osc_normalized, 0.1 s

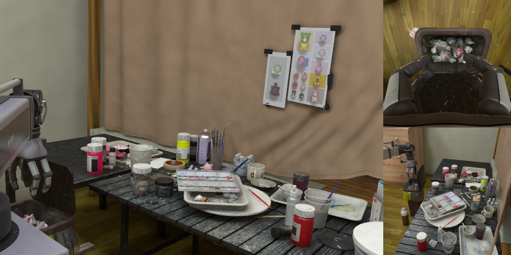R 390 471 37, 0 0 -100, -15 99 0, 62, tips 18 -39 147, 18 39 147, -18 39 147, -18 -39 147. Camera -127 -582 455, 74 65 -20, 67 -74 5

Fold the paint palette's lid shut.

[0.000, 0.000, 0.000, 0.000, 0.000, 0.000, 0.01, 0.000, 0.000, 0.000, 0.000, 0.000, 0.000, 0.000, 0.000, 0.000, 0.000, 0.000, 0.000]
